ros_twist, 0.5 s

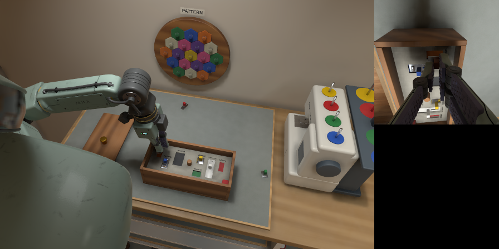R 536 -80 115, 9 -14 -99, 100 1 9, 7. Base. Camera 70 -277 788, 64 15 -76, 23 -97 0

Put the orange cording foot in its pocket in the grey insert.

twist: {linear: {x: -0.003, y: 0.005, z: -0.024}, angular: {x: 0.00, y: 0.00, z: 0.00}}
gripper: {position: 0.000}
cmd_vel: {linear: {x: 0.000, y: 0.000}, angular: {z: 0.000}}
